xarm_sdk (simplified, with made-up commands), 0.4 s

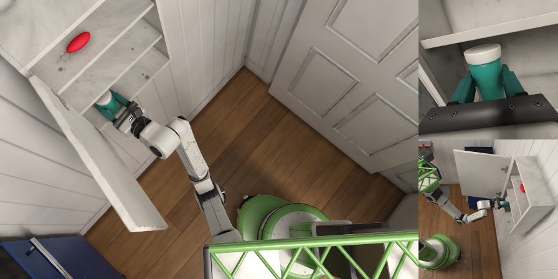R 688 -498 1334, 77 -64 0, -64 -77 0, 51. Camera 393 -108 2309, -1 -25 -97, -100 6 0
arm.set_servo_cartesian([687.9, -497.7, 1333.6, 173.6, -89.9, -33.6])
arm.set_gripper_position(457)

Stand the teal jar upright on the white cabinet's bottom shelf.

arm.set_servo_cartesian([715.7, -520.7, 1324.5, 163.0, -90.0, -23.1])
arm.set_gripper_position(397)
